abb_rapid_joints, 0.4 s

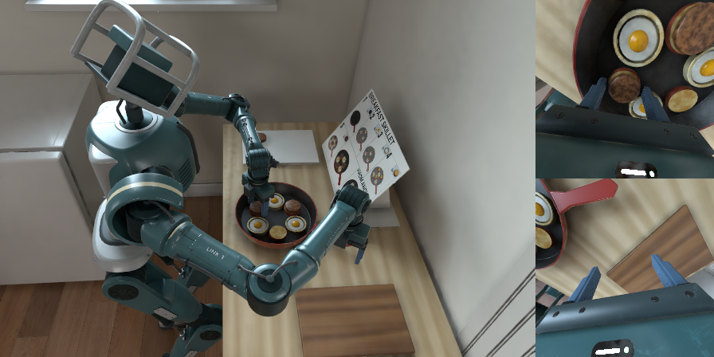R joints 83 44 -80 88 -95 94 -11, 520 -238 144, 1 1 -100, 81 -58 0, 90. L joints 61 26 -82 116 64 -96 116, 340 51 35, 1 0 -100, 49 -87 0, 62. Torso joints 380. Base. Camera 190 -853 1068, 14 70 -70, 99 -16 3
T_ROB_R: MoveAbsJ [83.0,43.9,-80.3,87.5,-95.3,93.8,-11.3], vmax, fine, tool0;
T_ROB_R: g_MoveTo 90.0;
T_ROB_L: MoveAbsJ [61.4,26.3,-82.4,116.1,64.2,-96.0,115.9], vmax, fine, tool0;
T_ROB_L: g_MoveTo 61.9;
Set_torso [379.8];
Set_base [0.0,0.0,0.0];

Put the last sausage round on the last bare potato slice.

T_ROB_L: MoveAbsJ [62.4,26.4,-81.2,117.1,65.7,-97.3,116.3], vmax, fine, tool0;
Set_base [-0.2,-0.1,0.0];
